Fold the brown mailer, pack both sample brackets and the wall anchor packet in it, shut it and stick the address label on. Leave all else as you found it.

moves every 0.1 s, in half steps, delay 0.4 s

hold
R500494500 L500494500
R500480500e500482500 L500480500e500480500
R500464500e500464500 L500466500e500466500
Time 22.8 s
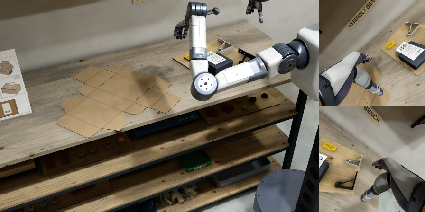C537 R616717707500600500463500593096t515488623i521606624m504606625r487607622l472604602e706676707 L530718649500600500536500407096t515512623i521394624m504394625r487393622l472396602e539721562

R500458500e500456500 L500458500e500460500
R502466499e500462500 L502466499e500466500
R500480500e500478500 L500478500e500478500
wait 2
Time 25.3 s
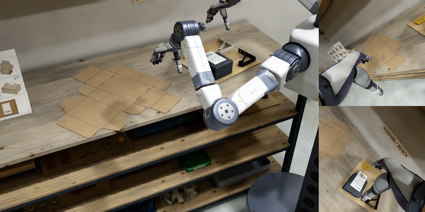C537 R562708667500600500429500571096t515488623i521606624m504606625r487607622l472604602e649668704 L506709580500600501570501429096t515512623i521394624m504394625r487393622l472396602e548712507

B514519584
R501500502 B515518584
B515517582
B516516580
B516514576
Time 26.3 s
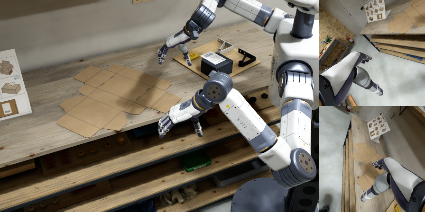C537 R511708584500600500401500517096t515488623i521606624m504606625r487607622l472604602e562668663 L516710481500600501598501482096t515512623i521394624m504394625r487393622l472396602e592713445

B509504542
B508503536
B506502528
B505501520
B503501512
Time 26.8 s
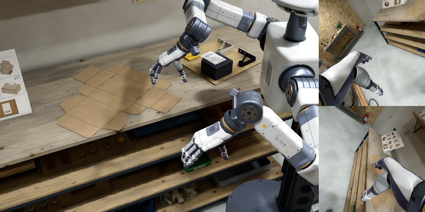C537 R506708554500600500400500496096t515488623i521606624m504606625r487607622l472604602e537668640 L532710453500600500600500503096t515512623i521394624m504394625r487393622l472396602e616713434

hold
hold
hold
hold
hold
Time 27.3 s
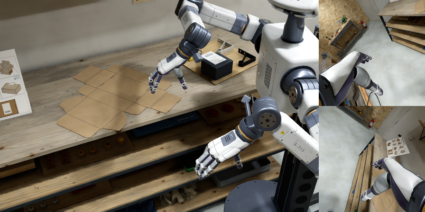C537 R505708542500600500401500488096t515488623i521606624m504606625r487607622l472604602e529668629 L539710444500600500599500511096t515512623i521394624m504394625r487393622l472396602e626712431

hold
Lt501500500i500499500
Lt524485503i501491496m500495499r500499500
Lt552455494i502480490m500483497r499490497l499497498
Lt558426475i505465476m500470490r498479491l496495496
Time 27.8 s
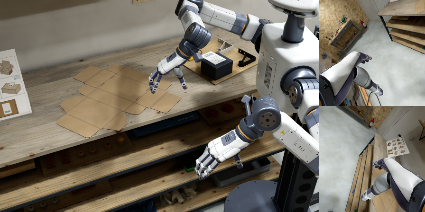C537 R505708543500600500401500488096t515488623i521606624m504606625r487607622l472604602e529668629 L539710445500600500599500511096t515512623i521394624m504394625r487393622l472396602e626712431

Lt529412456i505468475m500463481r496475486l491488490
Lt493427458i503482484m500476486r496475482l489482483
Lt480457474i501495494m501487490r497484486
Lt485483489i500501500m501494494r499495495l497495495
Lt497501502i495515514m500508506r500504504l499498498
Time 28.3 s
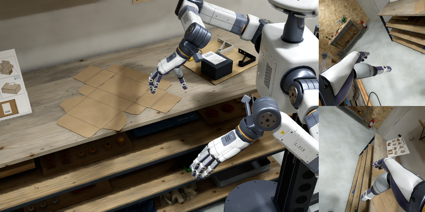C537 R505708543500600500401500488096t515488623i521606624m504606625r487607622l472604602e529668629 L539710445500600500599500511073t576457610i524368609m504370619r486378616l470394601e626712431

Lt494515510i490546528m499551520r502535519l501513510
Lt486529512i491577526m500594500r505581508l507551515
Lt474540505i496575512m502589465r507592467l515577491
Lt470540494i500546500m503552450r505561447l514565461
Lt478529495l514527456
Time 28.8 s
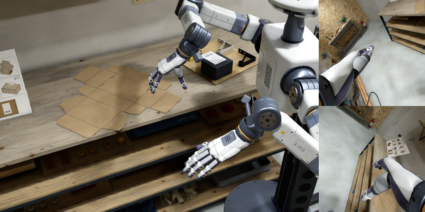C537 R505708543500600500401500488096t515488623i521606624m504606625r487607622l472604602e529668629 L539710445500600500599500511026t560402579i523366607m504356610r483362605l461380589e626712431

Lt487515497l505503477
Lt494505498i500503499m500501497r500500495l501500493
Rt502501500i500501500 Li500503499r500500498l500500498
Rt524515503i501509496m500505499r500501500 Lt498501498i501504499
Rt552545494i502520490m500517497r499510496l498503498
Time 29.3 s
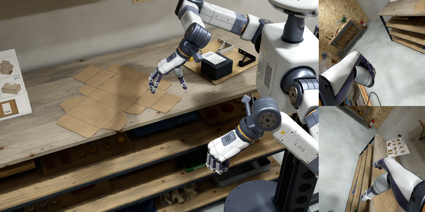C537 R505708543500600500401500488096t515488623i521606624m504606625r487607622l472604602e529668629 L539710445500600500599500511000t526452583i516446626m506456576r490460569l478461564e626712431

Rt557573475i505535476m500530490r498521491l496505496 Lt499501499
Rt529588456i505532475m500537481r496525487l492512490
Rt494573458i503518484m501528481r496525482l490517484
Rt480543474i501505494m501514488r497516486l492516484
Rt484518489i500499500m500504496r499506495l496505495
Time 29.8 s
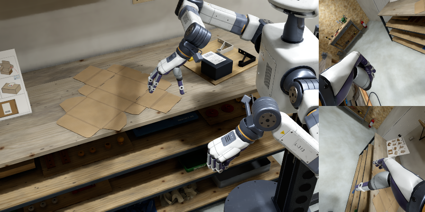C537 R505708543500600500401500488089t555514623i522618619m504618624r487613620l471605602e529668629 L539710445500600500599500511000t521455581i517451625m506457574r490460566l478461560e626712431

Rt494501501i495485514m499488510r500496504l498502498
Rt494486510i490454528m499444522r502466519l501487509
Rt487470513i491423526m501404497r505420508l507450514
Rt475459506i496425512m502411463r507408468l515424490
Rt470459495i500455500m501451453r505438449l514437463
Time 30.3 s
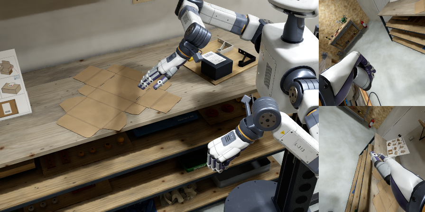C537 R505708543500600500401500488030t560601576i526641599m504651604r483641601l461620589e529668629 L539710445500600500599500511000t521456580i517452625m506457574r490460566l478461560e626712431

Rt478473493l514471461
Rt487484497i500496499m501498492l505496477
Rt493494498i501496499m501499498r500500494
Rt497498499m501500496l500500496
R502502499498502497500t498499497i500497499
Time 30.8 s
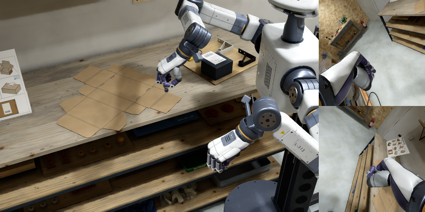C537 R505708543500600500401500488000t531555585i517553626m505544582r490540576l477540574e529668629 L539710445500600500599500511000t521456580i517452625m506457574r490460566l478461560e626712431

R502506496492504491500i500498499
R504512492482510483500e496512512
R509516489472514473500e495516518
R512516485466520463500e492524524
R514514481457526454500e490534528
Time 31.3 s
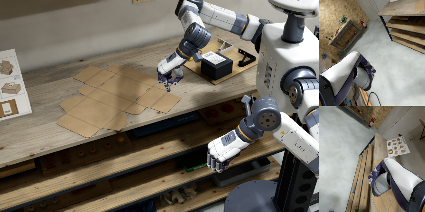C537 R506708542502600499401502489000t521544581i517548625m506543575r490540566l478538560e529668629 L539710445500600500599500511000t521456580i517452625m506457574r490460566l478461560e626712431

R513508479452536446500e492538534
R512500478447542435500e492546539
R504488478443550425500e494550545
R495476482439558416500e495556547
R481462489437564405500e499560553
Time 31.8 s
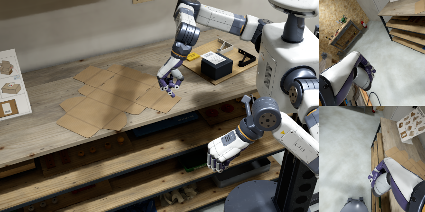C537 R510711537528590467405530502000t521544580i517548624m507543574r490540566l478538560e527673634 L539710445500600500599500511000t521456580i517452625m506457574r490460566l478461560e626712431

R458450502436570393500e503564555
R433442518437574384500e509566561
R407442538437576374500e515566562 Le500502500
R382448564437574366500e522566565
R359462592436572360500e528570563
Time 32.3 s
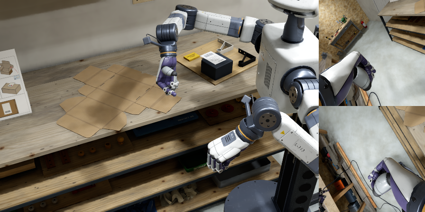C537 R509703530541527413455589506000t521544580i517548624m507543574r490540566l478538560e526686646 L539710445500600500599500511000t521456580i517452625m506457574r490460566l478461560e626712431

R343480621432572358500e534568566
R332504653425572355500e540564567
R332534681420570359500e544558567
R338560711415570365500
R353588737411574374500
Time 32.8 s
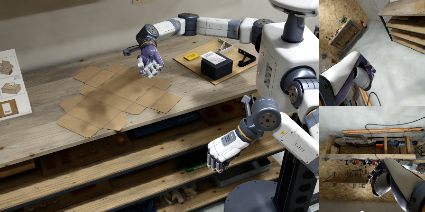C537 R477688546464465414551570450000t521544580i517548624m507543574r490540566l478538560e530702661 L539709445500600500599500511000t521456580i517452625m506457574r490460566l478461560e626713431

R380604748415576391500
R412612746421578406500
R444612737427576423500
R474612724436574437500e551526541
R496604707446570447500e546512537
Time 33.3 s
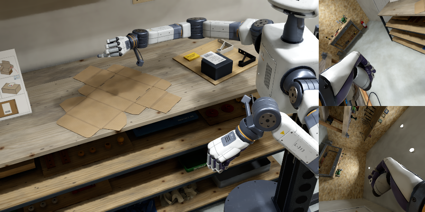C537 R435703600404513475517453413000t521544580i517548624m507543574r490540566l478538560e542716678 L539710445500600500599500511000t521456580i517452625m506457574r490460566l478461560e626713431

R514590687454566456500e541506533
R528582669460562464500e539504529
R534566641467554472500
R535554618473548477500
R533544593479538483500
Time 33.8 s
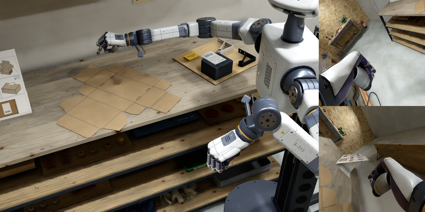C537 R426733659424565508436429469000t521544580i517548624m507543574r490540566l478538560e555721690 L539710445500600500599500511000t521456580i517452625m506457574r490460566l478461560e626713431

R529534569484530487500
R522522548489520491500
R512510526496512493500
R504504509
hold
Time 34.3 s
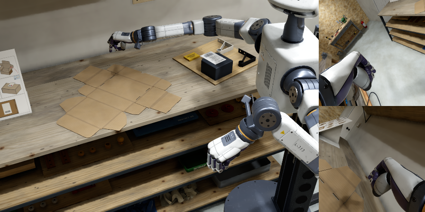C537 R436749692445582516420443519000t521544580i517548624m507543574r490540566l478538560e563722695 L539710445500600500599500511000t521456580i517452625m506457574r490460566l478461560e626713431

hold
hold
hold
Le491512501
Le476526504
Le470534506
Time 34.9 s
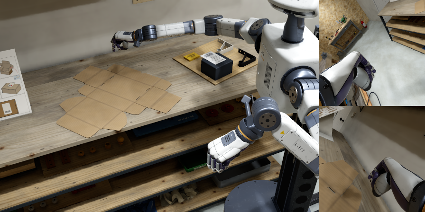C537 R438752697450585517419447527000t521544580i517548624m507543574r490540566l478538560e564722696 L539710445500600500599500511000t521456580i517452625m506457574r490460566l478461560e626712431

Le462538508
Le459542511
Le451542513
Le446542517
Le446538519
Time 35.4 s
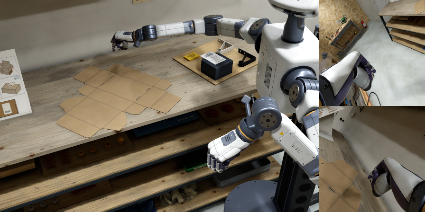C537 R438752697450585517419447527000t521544580i517548624m507543574r490540566l478538560e564722696 L539710445500600500599500511000t521456580i517452625m506457574r490460566l478461560e622717432

hold
hold
Le494500502
hold
hold
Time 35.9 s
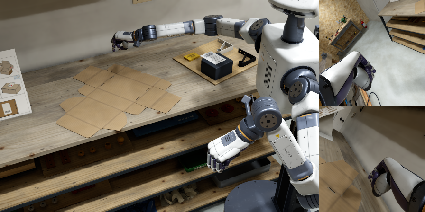C537 R438752697450585517419447527000t521544580i517548624m507543574r490540566l478538560e564722696 L539710445499600500599501511000t521456580i517452625m506457574r490460566l478461560e609728436

hold
R497504502 L471514488512492504500e511496498
R495508503 L441532479525484505500e520490494
R491510501 L418550482529480504500e524480489
R490510499 L411556497529480504500e507486493
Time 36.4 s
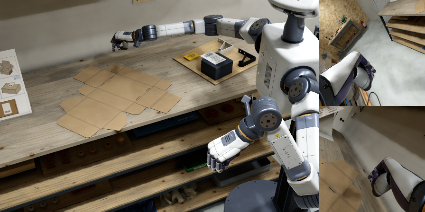C537 R438752697450585517419447527000t521544580i517548624m507543574r490540566l478538560e564722696 L539710445500600500599500511000t521456580i517452625m506457574r490460566l478461560e608729437

R492510503 L412558516525484505500
R493510504 L414556533522490504500
R492510503 L416556547518494502500
R492508503 L420554553513496501500
R492508503 L424550563510498501500
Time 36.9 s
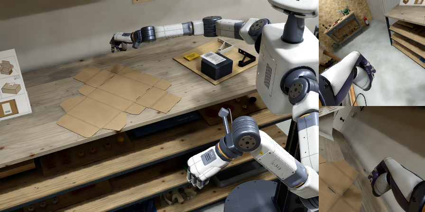C537 R437754697450585517419447527000t521544580i517548624m507543574r490540566l478538560e563723695 L522720443496598521597499525000t521456580i517452625m506457574r490460566l478461560e611726435

R492510503 L430546568508500502500
R492510503 L435544575507502503500
R492510503 L437544578504502502500
R492508503 L439542582503504501500
R492510503 L443538584501506502500
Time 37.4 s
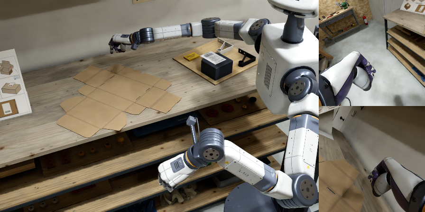C537 R435756698450585517419447527000t521544580i517548624m507543574r490540566l478538560e561724694 L502733457494594534596496528000t521456580i517452625m506457574r490460566l478461560e597734441

R492510503 L447536586499506503500
R493510504 L448534592501508504500
R493508504 L451532593499508506500
R494510502 L453532596498510504500
R493510500 L456530597496510505500
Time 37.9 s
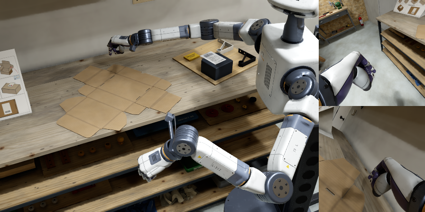C537 R433759699450585517419447527000t521544580i517548624m507543574r490540566l478538560e559725692 L486744478495593537597496524000t521456580i517452625m506457574r490460566l478461560e583741452

R492510503 L459528597494510506500
R493508504 L462526598496510508500
R492508503498500501500 L464526601494512509500
R492510503 L468526603494514509500
R492510503 L471524604492514510500
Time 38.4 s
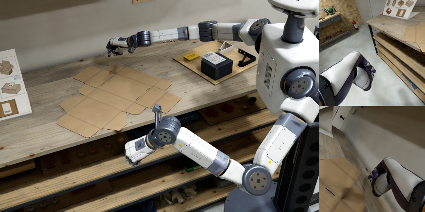C537 R431761699450585517419447527000t521544580i517548624m507543574r490540566l478538560e557726690 L474753503494593535599500516000t521456580i517452625m506457574r490460566l478461560e571746465

R492510503 L473522604492514510500
R492508503 L477520606491514511500
R492508503 L479520605492514513500
R492508503 L481520609490516514500
R492510503 L484518607490516514500
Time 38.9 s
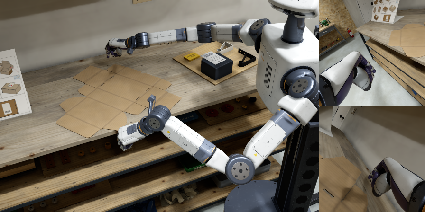C537 R429764700450585516420447527000t521544580i517548624m507543574r490540566l478538560e555727688 L465759529491595531600508505000t521456580i517452625m506457574r490460566l478461560e562749479

R492510503 L488516609489516517500
R492510503 L491516609488516518500e486498558
R492508503 L496516609488518518500e487494557
R492508503 L499514611489520519500e488496558
R494510502 L504514610487520521500e490496557
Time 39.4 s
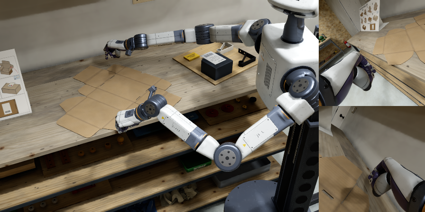C537 R427766701450585516420447527000t521544580i517548624m507543574r490540566l478538560e553728685 L460764557485596524598518490000t521456580i517452625m506457574r490460566l478461560e556750495

R494510502 L506512609486520522500e482482545
R493508504 L507510601487518521500e477466534
L504508564493512514500e483474518
hold
hold
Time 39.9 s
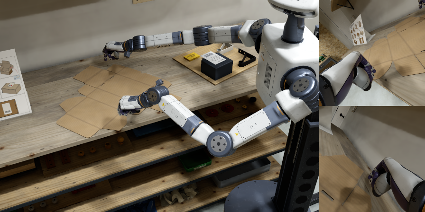C537 R425768701450585516420447527000t521544580i517548624m507543574r490540566l478538560e550728683 L459768585472594517590532471000t521456580i517452625m506457574r490460566l478461560e552749511

hold
hold
R500522500 L503522498e500500493
R501542497 L507540496e500500486
R501546497 L504546495e502504489
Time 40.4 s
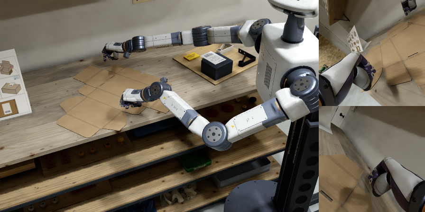C537 R424769702450585516420447527000t521544580i517548624m507543574r490540566l478538560e549728681 L460769596465593515585538463000t521456580i517452625m506457574r490460566l478461560e549744516

R500536500 L502536499e501500494
R500530500 L503530501e498498497
R501526502 L502524499e498496497
R500516500 L500516500
Ri499503501 L500510500
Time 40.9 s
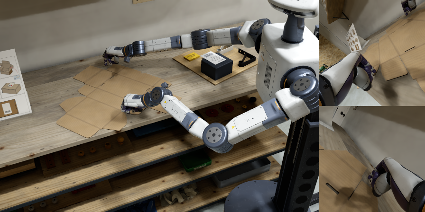C537 R424776702450585516420447527000t521544580i517548624m507543574r490540566l478538560e548731679 L460776595465593515585538463000t521456580i517452625m506457574r490460566l478461560e549744514

hold
Li500502499
hold
R499508498 L495508503
R501506494 L488506511e492488513
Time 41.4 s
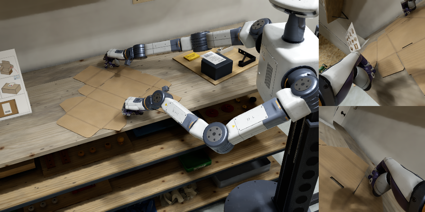C537 R424780701449585516420447527000t521544580i517550625m507543574r490540566l478538560e547733676 L461779596465592515585538463000t521456580i517451625m506457574r490460566l478461560e549744513

R504504492 L485506517i500504499e486480519
R506504491i500498500 L484506523i500501500e487478523
R511502495501498497500i501497499 L487506516i500502500e489482519
R520502501499494496500i501495498 Li499498501e494486509
R532502508497492492500i501493497 L497506499i499497501
R541504511497488488500i501495498 L498508497500500500500e496492493
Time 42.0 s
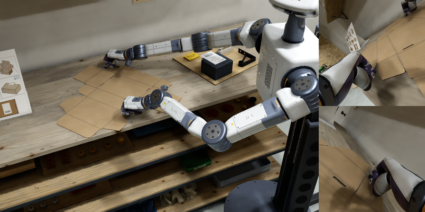C537 R425780700449585516420447527000t521544580i516552626m507543574r490540566l478538560e549734677 L459779597465592515585538463000t521456580i518454624m506457574r490460566l478461560e548742515

R548504511497486485500i501496498 L498506494i499497501e493490490
R555504511496484483500i501496498 L497506492e495490489
R564504510496482479500 L497506492501500502500i499497501e496492491
R573504512496480476500 L496506493e496490491
R578504508496480476500i500497499 L494506492499498503500e496490493
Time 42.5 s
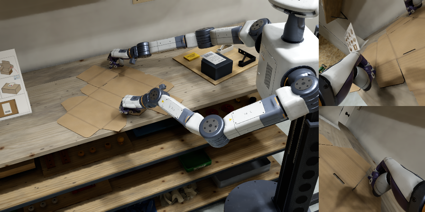C537 R432780700453587513416451523000t521544580i518546624m507543574r490540566l478538560e555731685 L458779599465592515585538463000t521456580i518454624m506457574r490460566l478461560e546738517

R580506504497478478500 L493506493499498503500e497492495
R579506500498478479500i500499500 L494506494e495492496
R578508498499478481500i500499500 L492506496501500502500e495490496
R575508493501478483500i499500500 L491506497
R575508491501476483500 L489506498
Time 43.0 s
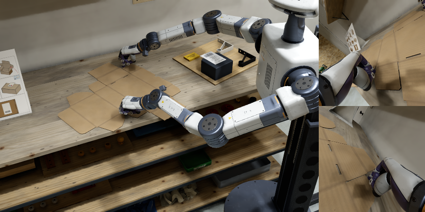C537 R449779703467594504406467510000t521544580i518545623m507543574r490540566l478538560e565717699 L458780598463592516584540463000t521456580i517451625m506457574r490460566l478461560e544735514

R576510488501476483500i500497499 L491504501499500503500
R575510486502478484500 L489506502
R573510483502478484500 L489506502501500502500i499500500
R572512481501478487500i501495498 L489504505
R572512478501478490500 L489504505501500502500
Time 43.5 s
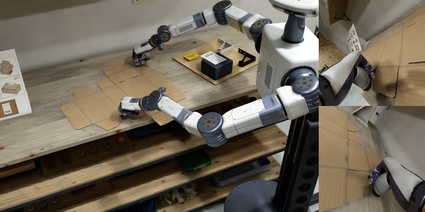C537 R469779701480598499402480492000t521544580i517550625m507543574r490540566l478538560e579709706 L456780597462591517583542464000t521456580i517452625m506457574r490460566l478461560e543733514

R571512477502478492500i501495498 L488506508i500499500
R570512472502476492500i500497499 L488506508501500502500
R568512472502476492500 L489506509499500503500
R565512468502478492500 L488506511i499497501
R563512468502478492500i500496499 L487506513501500502500i499496502
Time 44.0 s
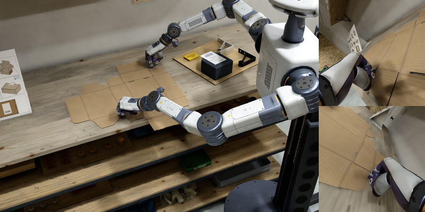C537 R488779697490599498404490474000t521544580i517549625m507543574r490540566l478538560e590703710 L454780598460590518582544464000t521456580i517452624m506457574r490460566l478461560e544734515

R562512463503476493500i501495498 L487506513
R561512462501476494500i500497499 L488504515501500502500i499499500
R555512463501478494500i500498499e526492502 L488502515i500501500
R550510464501480494500i500501500 L489504517501500502500
R542512465501482497500 L489504517
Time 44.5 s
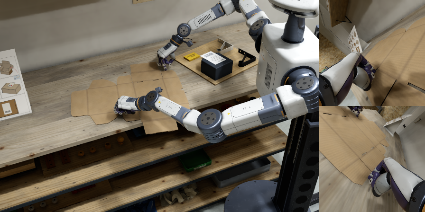C537 R505779690495600498410495456000t521544580i517547624m507543574r490540566l478538560e600696712 L451780600458589518581546464000t521456580i517451625m506457574r490460566l478461560e544734519

R536510471501486497500i499504502 L490504514501500502500
R528510474501488497500i499505502 L493504512
R522510478501490497500i499506502 L494504509499498503500
R518510483501492497500i499506502 L496504508
R511510488501494497500i498507503 L496504508i500501500
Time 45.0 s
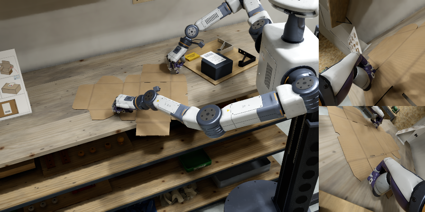C537 R518779681498600499420498440000t521544580i518542622m507543574r490540566l478538560e607692712 L449780603457588519581547465000t521456580i517452625m506457574r490460566l478461560e544733525

R507510493i498507503
Ri498507502
R501510497500498500500i498508502
Ri498508502 Li500499500
Rt500501500i498509502
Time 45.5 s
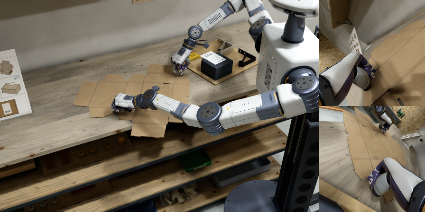C537 R523779676499600500424499435000t521544580i518543622m507543574r490540566l478538560e609691712 L447780605455587519580549465000t521456580i517452625m506457574r490460566l478461560e544733528

Ri498510503
R501510502i498511503 L500502500i499498501
R503508508 L499502498
R503508512i498511503 L498502494i499497501
R504508514i498509502 Li499499500
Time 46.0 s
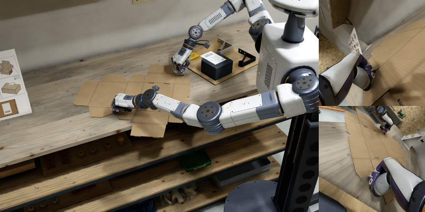C537 R524779676499600500425499434000t521543580i518543623m507543574r490540566l478538560e609691712 L447780605455587519580549465000t521456580i517453624m506457574r490460566l478461560e544733529

R507508507i498509502 L498502501
R512508497i498508502 L498500508
R517510486 L501500512i499498501
R518508481 L501496509
R513496491i499504501 L503478501
